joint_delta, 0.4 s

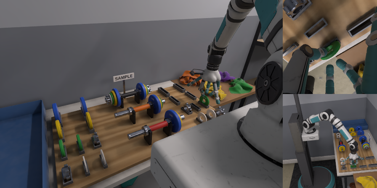R joints 39 54 83 0 43 51, 534 -386 101, 0 0 -100, 1 -100 0, 29, tips 0 -23 147, 112 -36 130, 13 18 147, -13 18 147, -108 -35 133. Torso joints 777. Base. Camera -9 324 561, 76 -41 -50, -46 -89 1

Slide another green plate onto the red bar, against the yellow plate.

R501516496501484498484t500509500i501499499m495493500r505492500l497499497 B500500500
